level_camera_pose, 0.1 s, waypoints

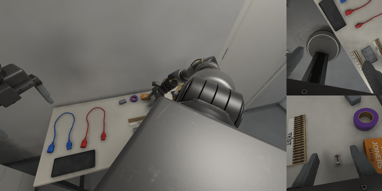R 39 741 605, -69 71 -16, -23 0 97, 59. L -304 291 193, 0 100 0, 52 0 85, 110. Camera 795, 0 74 67, 100 0 0
R510685401431571484477500597059 L424573298500600500552500585110

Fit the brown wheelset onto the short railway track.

R509690401431571484477500597023 L424573299
